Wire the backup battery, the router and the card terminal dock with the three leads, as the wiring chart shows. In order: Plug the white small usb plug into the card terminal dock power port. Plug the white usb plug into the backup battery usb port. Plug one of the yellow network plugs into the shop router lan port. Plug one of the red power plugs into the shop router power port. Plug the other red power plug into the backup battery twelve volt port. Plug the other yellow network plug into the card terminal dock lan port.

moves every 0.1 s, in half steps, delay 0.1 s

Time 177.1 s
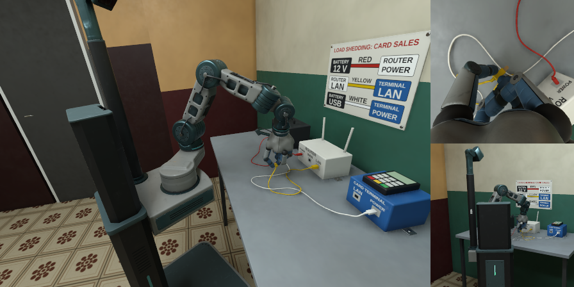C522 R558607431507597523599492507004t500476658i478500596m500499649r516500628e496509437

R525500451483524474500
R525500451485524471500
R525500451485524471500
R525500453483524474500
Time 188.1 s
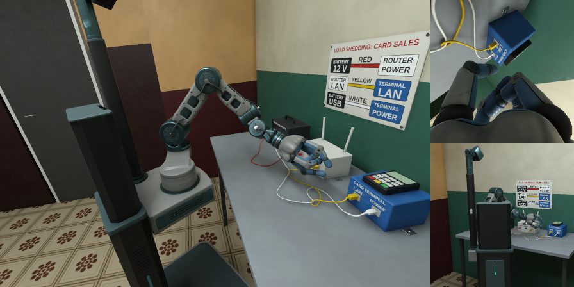C522 R582590390569537438526407475020t500473659i478500596m500512658r516500628e492515448

hold
hold
R492490499t500494499i536500554m500521500r459500527
R479476496t500482499i565500561m500533500r444500529
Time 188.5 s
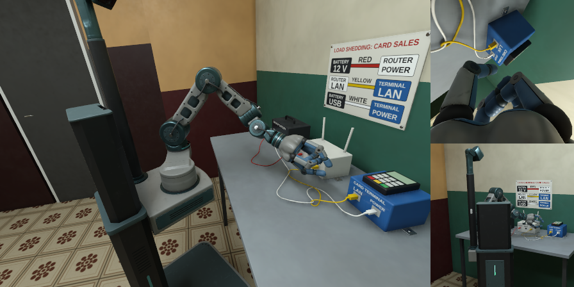C522 R582589390569536438526407475020t500473659i478500597m500512658r515500628e492515448

R463460494t500471499i571500555m500542499r442500523
R451448493t500464499i569500529m500542499r446500506
R445440494t500462499i558500506m500541499r451500502
R445440494t500464499i551500501m500541499r452500500
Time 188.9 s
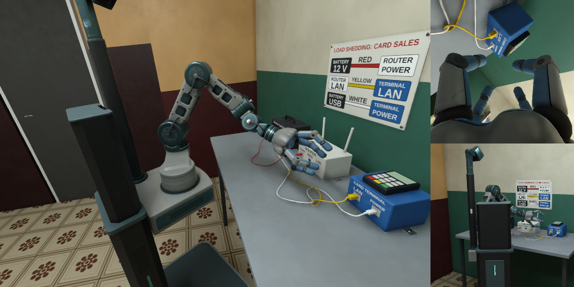C522 R574580389569536438526407475099t500439658i548500657m500558658r447500658e483510448

R455448493t500474499i534500500r470500500
R467462495t500486500i521500499m500517499r482500499
R482480498t500495500r493500499
hold
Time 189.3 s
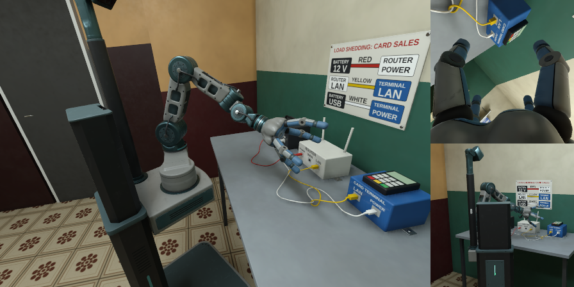C522 R566571388569536438526407475160t500408657i590500658m500592658r410500658e469503448

hold
hold
hold
R499498476502498504500
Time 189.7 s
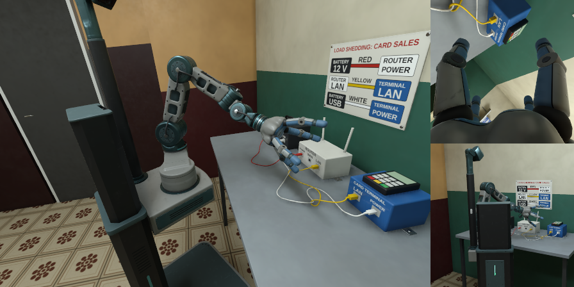C522 R565570388569536438526407475160t500407658i594500658m500594658r407500658e468503449

R500496448505494510500
R499494414509490513500
R500490391512484517500e519492468
R499488377512482519500e546492461
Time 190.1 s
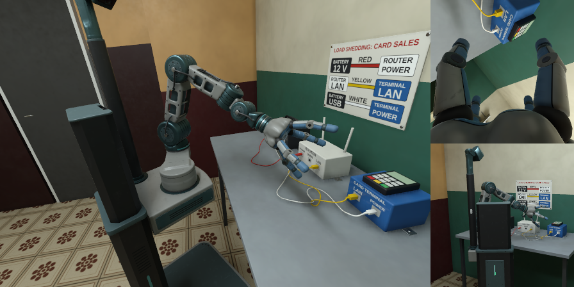C522 R565570376569544443534410472160t500407658i594500658m500593658r407500658e468502445

R501486373512482521500e569496448
R498486371514480521500e583502427
R498488371514480519500e582508405
R500490369512480519500
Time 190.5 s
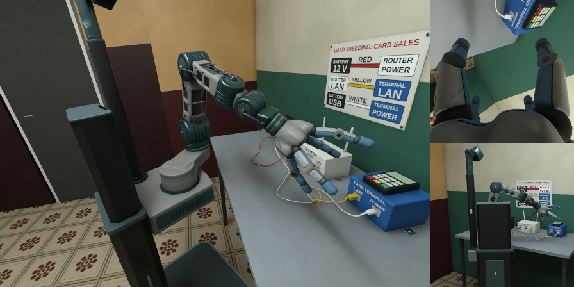C522 R565568350568559456551420470160t500407658i594500658m500593658r407500657e481502434

R498490371512482521500
R496490372514482521500
R499490375514482519500
R499494394510486515500
